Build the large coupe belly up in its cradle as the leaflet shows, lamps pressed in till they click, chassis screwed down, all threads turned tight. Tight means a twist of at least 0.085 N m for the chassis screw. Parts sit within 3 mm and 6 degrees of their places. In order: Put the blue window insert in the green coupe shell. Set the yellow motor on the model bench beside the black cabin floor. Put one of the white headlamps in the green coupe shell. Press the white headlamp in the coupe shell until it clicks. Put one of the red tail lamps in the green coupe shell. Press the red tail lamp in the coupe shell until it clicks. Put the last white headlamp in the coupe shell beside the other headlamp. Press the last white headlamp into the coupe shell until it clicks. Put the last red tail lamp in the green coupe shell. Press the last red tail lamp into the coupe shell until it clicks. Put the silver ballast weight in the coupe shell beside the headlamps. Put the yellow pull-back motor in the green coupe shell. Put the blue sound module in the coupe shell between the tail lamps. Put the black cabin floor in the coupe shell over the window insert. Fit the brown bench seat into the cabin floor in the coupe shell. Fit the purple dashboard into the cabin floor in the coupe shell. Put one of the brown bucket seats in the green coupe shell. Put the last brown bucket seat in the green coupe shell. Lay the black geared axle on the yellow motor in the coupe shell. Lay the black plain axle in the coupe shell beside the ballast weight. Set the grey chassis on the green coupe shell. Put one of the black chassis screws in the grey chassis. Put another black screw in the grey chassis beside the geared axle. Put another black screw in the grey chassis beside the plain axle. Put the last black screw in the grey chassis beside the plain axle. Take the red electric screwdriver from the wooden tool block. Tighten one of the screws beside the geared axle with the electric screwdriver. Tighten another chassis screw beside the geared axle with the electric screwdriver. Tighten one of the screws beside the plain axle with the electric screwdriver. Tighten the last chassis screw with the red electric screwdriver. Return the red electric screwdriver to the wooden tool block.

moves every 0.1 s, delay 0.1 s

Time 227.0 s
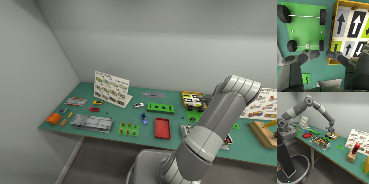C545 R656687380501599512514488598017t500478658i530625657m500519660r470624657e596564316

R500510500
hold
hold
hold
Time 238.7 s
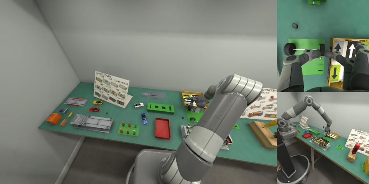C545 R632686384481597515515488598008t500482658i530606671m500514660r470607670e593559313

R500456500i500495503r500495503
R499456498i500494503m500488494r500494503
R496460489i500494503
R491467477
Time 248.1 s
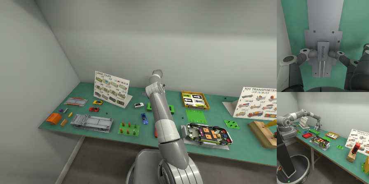C545 R549700440500600496491496400028t500473659i530624657m500525661r470624657e527600352

Ri500494505r500495504
Ri500494505r500494505
Ri500495504r500493505
Rt500504499i500494505m500494498r500494504
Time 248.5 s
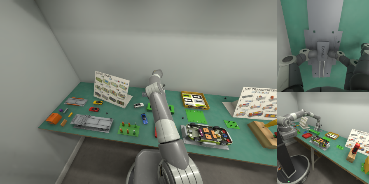C545 R549700440500600496491496400028t500473658i530618662m500524660r470618662e527600352

Rt500504498i500494505m500493497r500494504
Rt500505498i500493505m500492497r500496503
Rm500491497r500496503
Ri500496503m500490496r500496503
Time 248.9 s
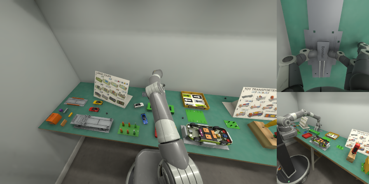C545 R549700440500600496491496400028t500473658i530610668m500524660r470612666e527600352

R500499500t500506497i500495503m500489496r500495504
R500497500t500507497i500495503m500489495r500494504
R500495500t500508497m500488495r500492505
R500492500t500508496i500495503m500487494r500493504
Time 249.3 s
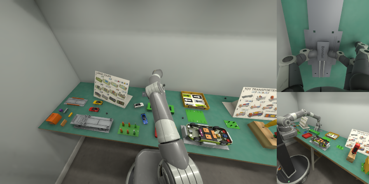C545 R549699440500600496491496400028t500473658i530605671m500524660r470605671e527600351

R500491500t500509496i500495503m500486494r500494503
R500492500i500495503m500485493r500495502
R500494500i500496502r500495502
hold
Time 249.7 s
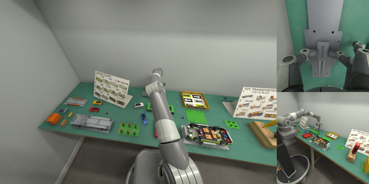C545 R549696440500600496491496400027t500473658i530600674m500524660r470598675e527598351

hold
Ri500497501r500498501
hold
R500498500
R500493500i500498501
R501486500
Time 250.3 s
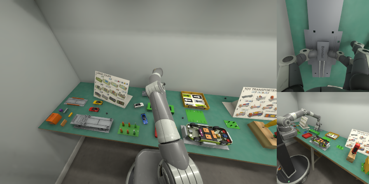C545 R549695440500600496491496400027t500473658i530596676m500524660r470595676e527597351

R501476499500499500500
R502466497500497501500
R508460491500492501500
R516461483500485500500
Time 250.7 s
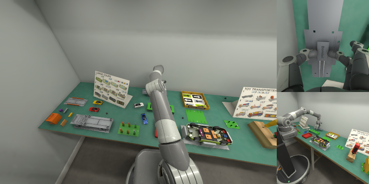C545 R550683439499600496495496400027t500473658i530594677m500524660r470595676e527588348

R525470473500475500500
R534480464499467499500
R540489458499462500500
R541496456499459500500
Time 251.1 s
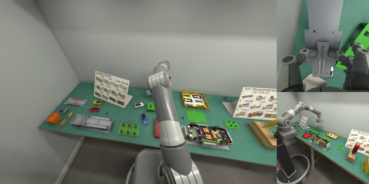C545 R560672428501600497530497405027t500473658i530594677m500524660r470595676e529573341

R542499455500459500500
R542498455500459500500
R543498455499459499500
R542498455499459499500
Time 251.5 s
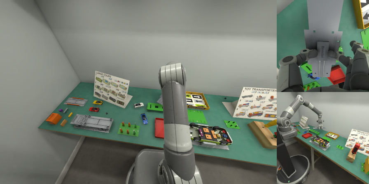C545 R581671406503600499585497448027t500473658i530594677m500524660r470595676e542553328

R542498455499459500500
R542498455499459500500
R542498456500459500500
R540498457500460500500
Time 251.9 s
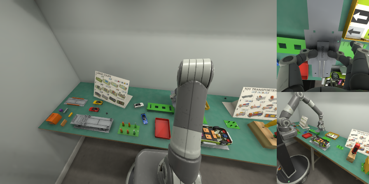C545 R600670386504600501599496510027t500473658i530594677m500524660r470595676e555544315

R539498458499462500500
R539499459499463500500
R539499459500463500500
R538498460500464500500
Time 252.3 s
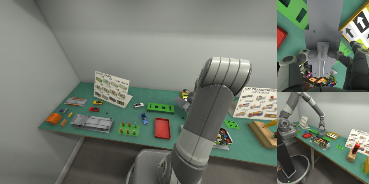C545 R617670368503600503576496565027t500473658i530594677m500524660r470595676e567539304

R537498461499464500500
R536499461499464500500
R532500466500469500500
R523499476500478500500
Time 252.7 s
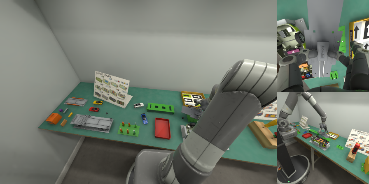C545 R634669350501600504531496595027t500473658i530594677m500524660r470595676e577538295

R513499487499488500500
R505500495499495500500
hold
hold
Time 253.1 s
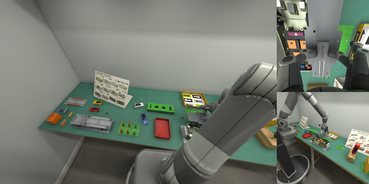C545 R639669345500600504514496599027t500473658i530594677m500524660r470595676e579538293

hold
hold
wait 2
R498500487
R495501473500500499500
